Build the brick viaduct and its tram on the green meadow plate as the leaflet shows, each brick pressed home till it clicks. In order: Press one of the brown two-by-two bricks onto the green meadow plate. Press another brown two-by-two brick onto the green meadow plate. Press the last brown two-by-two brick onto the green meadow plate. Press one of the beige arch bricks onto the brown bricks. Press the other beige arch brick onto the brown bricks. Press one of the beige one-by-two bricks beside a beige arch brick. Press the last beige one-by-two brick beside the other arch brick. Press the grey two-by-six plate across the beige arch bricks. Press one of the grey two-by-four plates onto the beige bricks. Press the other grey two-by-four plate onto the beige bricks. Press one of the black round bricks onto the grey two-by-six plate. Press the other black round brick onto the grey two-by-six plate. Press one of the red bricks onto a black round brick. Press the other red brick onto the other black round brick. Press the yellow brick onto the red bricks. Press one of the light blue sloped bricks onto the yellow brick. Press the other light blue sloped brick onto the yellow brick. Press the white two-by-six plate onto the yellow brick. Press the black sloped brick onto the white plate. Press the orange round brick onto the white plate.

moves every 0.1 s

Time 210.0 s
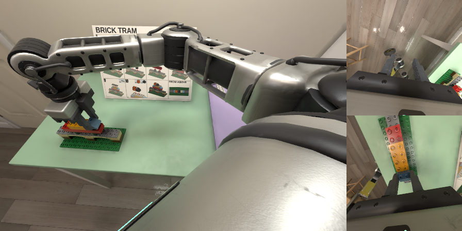C553 R434591309499600500508500600030e504541330 L383577220500600500486500599046e400524149 E463553

R499506500
R500505500
R500505500
R500507500
R500509500
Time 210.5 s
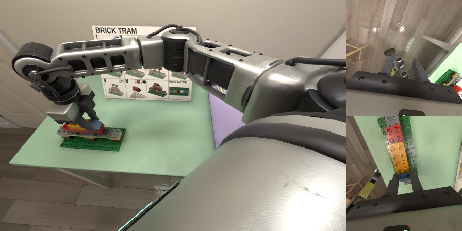C553 R433593309499600500507500600030e503541330 L383577220500600500486500599046e400524149 E463553

R500510500
R500509500
hold
R500505500
R500501500
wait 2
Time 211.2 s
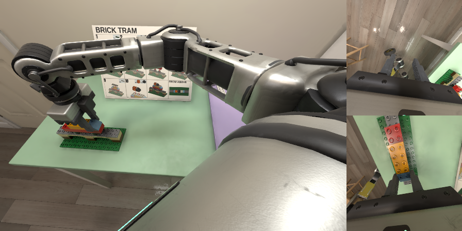C553 R434593309499600500507500600030e503541330 L383577220500600500486500599046e400524149 E463553

R500501500500500500516
hold
R500500500
hold
R500497500
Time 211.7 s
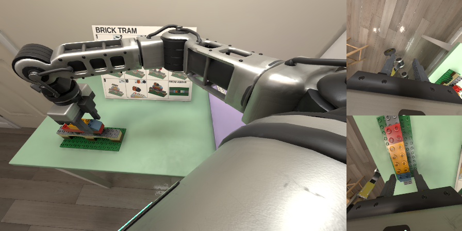C553 R434593309499600500507500600046e503542330 L383577220500600500486500599046e400524149 E463553

R502484501500499500500
R507472503500497499500
R524476509500492499500
R541488516500488500500
R550497520500486500500
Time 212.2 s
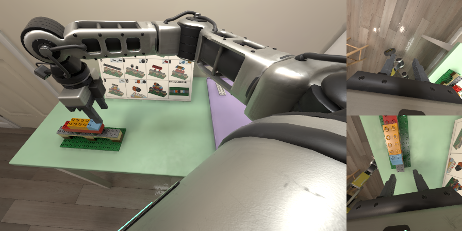C553 R446583314499600500494500600046e512537335 L383577220500600500486500599046e400524149 E463553

R552502520500485499500
R552504520500485499500
R552505520499485499500
R552505520499485499500
R552504520500485499500
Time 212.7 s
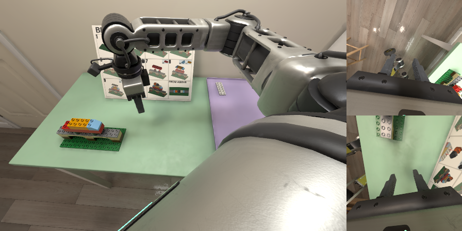C553 R474585325500600500466500594046e541538341 L383577220500600500486500599046e400524149 E463553

R552504520500486499500
R552504519500486500500
R552504518500486500500
R552504516500485499500
R553505514500485499500
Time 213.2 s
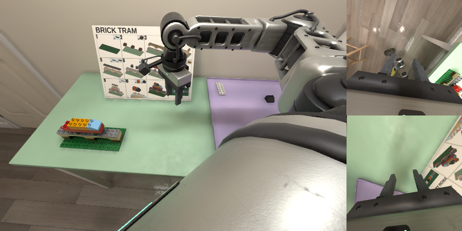C553 R503587334499600500442499581046e572537335 L383577220500600500486500599046e400524149 E463553

R553505512500485499500
R554505509499485499500
R554505506499486500500
R555505501500486500500
R555506496500485499500
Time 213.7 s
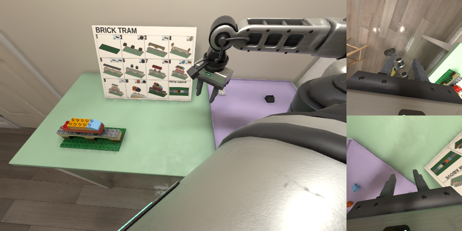C553 R533590337500600500422500563046e599531316 L383577220500600500486500599046e400524149 E463553

R553507490500485499500
R551507484500485500500e529483448
R549506477500485500500e525484443
R547507472500485500500e519483441
R545509469500486499500e513480441
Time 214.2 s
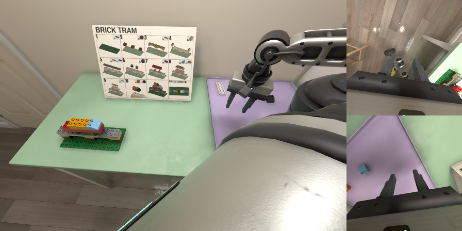C553 R560594326500600500408499539046e614521286 L383577220500600500486500599046e400524149 E463553

R543510470500486500500e506481443
R536516475499487500500e502487456
R526519482500489500500e499492473
R514514491500493499500
R505505497
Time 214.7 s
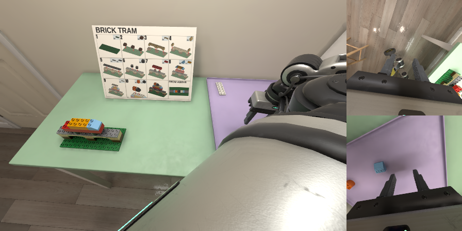C553 R574602316500600500402500521046e615514266 L383577220500600500486500599046e400524149 E463553

hold
hold
R500497500 L500498500
R500491500e500493500 L500492500e500492500
R500484500e500484501 L500484500e500482500
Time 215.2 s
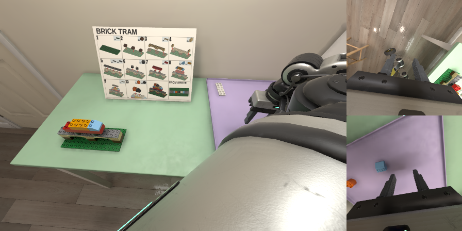C553 R574601316500600500402500521046e615516266 L383577220500600500486500599046e400525149 E463553

R500478500e500478500 L500477500e500478500
R500474500e500478498 L500474500e500479500
R500474500e500478498 L500475500e500479500
R500477500e500478500 L500478500e500478500
R500480500e500478502 L500480500e500477500
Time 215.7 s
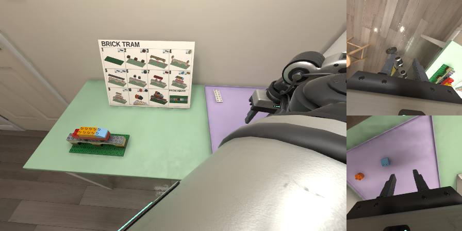C553 R574600316500600500402500521046e615516265 L383576220500600500486500599046e400525149 E463553

R500486500e500480504 L500485500e500478500
R500493500e500489503 L500493500e500487500
hold
hold
L500499500
hold
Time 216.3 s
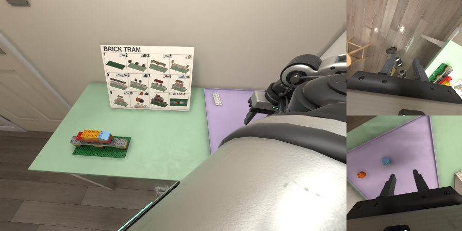C553 R574601316500600500402500521046e615515266 L383577220500600500486500599046e400524149 E463553

R501501500
R507508497
R515518493
R522526490
R527531489
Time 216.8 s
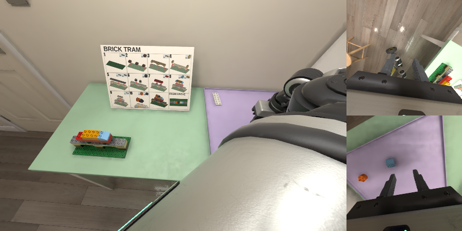C553 R581610313500600500402500521046e615514265 L383577220500600500486500599046e400524149 E463553

R527532489e501505495
R524530489e501508498
R519524491
R514518494e500500507
R508510497
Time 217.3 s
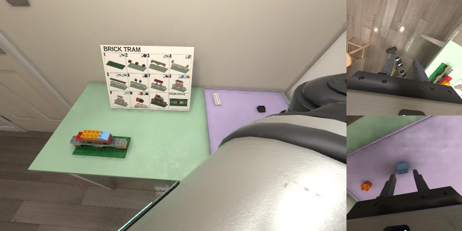C553 R592624308500600500402500521046e615516265 L383577220500600500486500599046e400524149 E463553

hold
hold
R500499500
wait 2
R501508500
R501516500
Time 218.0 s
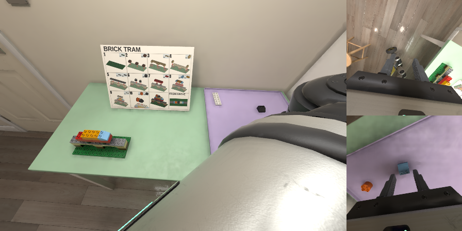C553 R592625308500600500402500521046e616516266 L383577220500600500486500599046e400524149 E463553

R501518500500499500500
R500516500
R500512500
R500507500
R500503500
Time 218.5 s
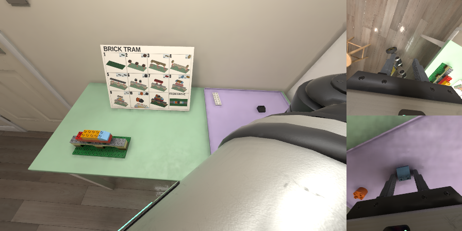C553 R592633308500600500402500520046e616520271 L383577220500600500486500599046e400524149 E463553

R500501500
hold
hold
R500500500500500500460
R500500500500500500460
R500500500500500500469
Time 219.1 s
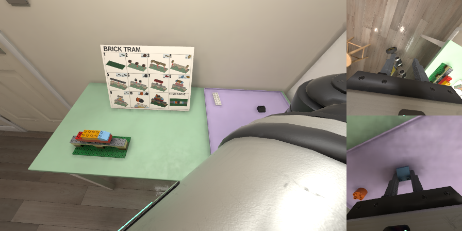C553 R592633308500600500402500520030e616521271 L383577220500600500486500599046e400524149 E463553

hold
R500497500
R499484500500501500500e499493489
R496471502500502500500e498486483
R482469511500506500500e499491493
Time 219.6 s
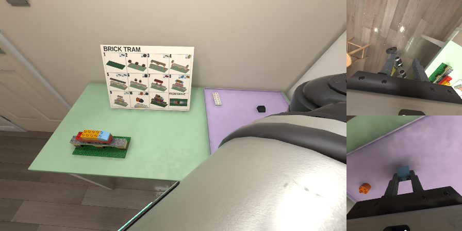C553 R591625309500600500403500523030e616517267 L383577220500600500486500599046e400524149 E463553

R467475520500509500500e500503510
R458484527500511500500e501513526
R455490528500512500500e500519535
R454491529500512500500e496519543
R454492528500511500500e492519546
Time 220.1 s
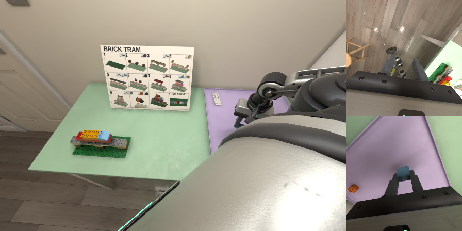C553 R567617323501600500410501543030e615524281 L383577220500600500486500599046e400524149 E463553

R452492526500511501500
R451492523500512501500
R449492518500512500500
R448492513500512500500
R447492509501512501500
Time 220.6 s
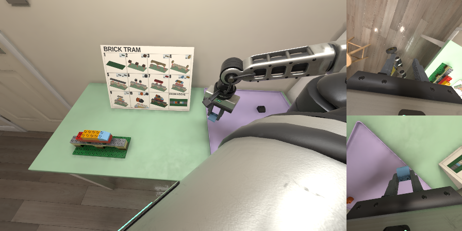C553 R540613333500600500421500562030e605531308 L383578220500600500486500599046e400524149 E463553

R446493506501512501500
R446494502500511500500
R446494499500511500500
R446493497500512501500e454502534
R446493495500512501500
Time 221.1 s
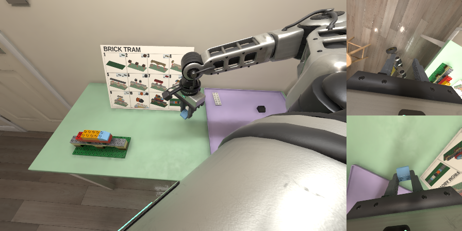C553 R510609334500600500436500577030e582534330 L383577219500600500486500599046e400524149 E463553

R447494493500512500500
R447495490500512500500
R447495489501512501500
R447494488500511501500
R447494487500511501500
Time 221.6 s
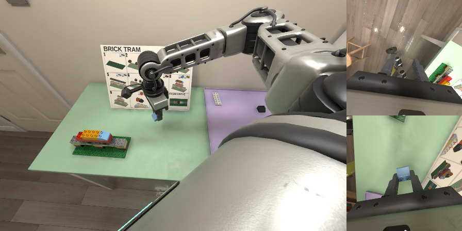C553 R481606328500600500455500589030e554536341 L383577220500600500486500599046e400524149 E463553

R448495487500512500500e445500503
R448495487500512500500
R447494488500511501500
R447495487500511501500
R448495488501512501500
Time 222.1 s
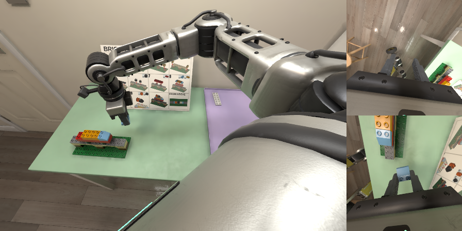C553 R453603321500600500476500597030e524537339 L383577220500600500486500599046e400524149 E463553

R448495487501512501500
R447494487500511501500
R447494488500511500500
R448495488501511500500
R450496488501511501500
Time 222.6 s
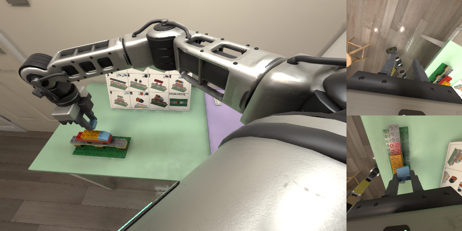C553 R424600314501600500497500600030e497537326 L383577220500600500486500599046e400524149 E463553

R455499490501510501500
R468505494500507501500
R481510497500505501500
R491510500
R497506501
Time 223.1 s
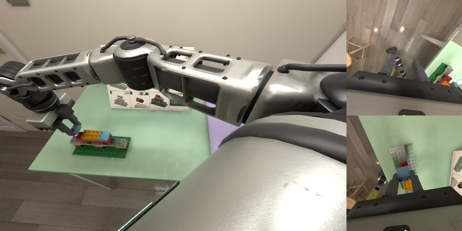C553 R411603311500600499508501600030e483539312 L383577220500600500486500599046e400524149 E463553

R500503501
hold
hold
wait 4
R500503499
R501507498
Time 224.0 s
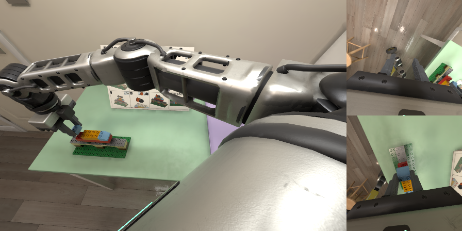C553 R412605311500600500508500600030e483540312 L383577220500600500486500599046e400524149 E463553

R501511499
R500513500
R500512500
R501509499
R501506500
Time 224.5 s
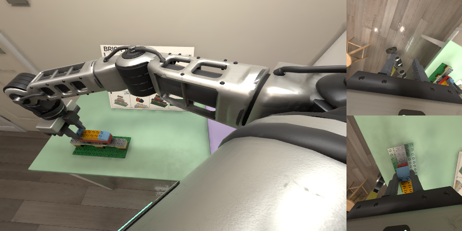C553 R412611311500600500508500600030e483543311 L383577220500600500486500599046e400524149 E463553

R501505500
R500505500
R500507500
R500509500
R500511500
